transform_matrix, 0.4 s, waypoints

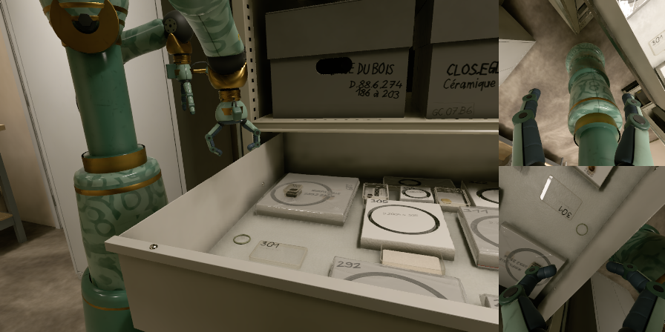R 210 -149 180, 0 1 -100, -100 10 0, 47, tips 0 -30 84, 0 28 86. L 170 49 252, 0 0 -100, 0 -100 0, 83, tips 0 50 96, 0 -49 97. Camera 41 -682 323, 33 90 -29, 93 -36 -7
right matrix: -0.096 -0.995 0.002 0.210 -0.995 0.096 0.007 -0.149 -0.007 -0.001 -1.000 0.180; gripper: 0.047; thumb: 0.000 -0.030 0.084; index: 0.000 0.028 0.086
left matrix: 1.000 0.000 -0.003 0.170 0.000 -1.000 0.002 0.049 -0.003 -0.002 -1.000 0.252; gripper: 0.083; thumb: 0.000 0.050 0.096; index: 0.000 -0.049 0.097

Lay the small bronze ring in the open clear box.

right matrix: -0.097 -0.995 0.001 0.210 -0.995 0.097 0.006 -0.149 -0.006 -0.001 -1.000 0.181; index: 0.000 0.028 0.085
left matrix: 1.000 0.000 -0.003 0.170 0.000 -1.000 0.003 0.049 -0.003 -0.003 -1.000 0.147
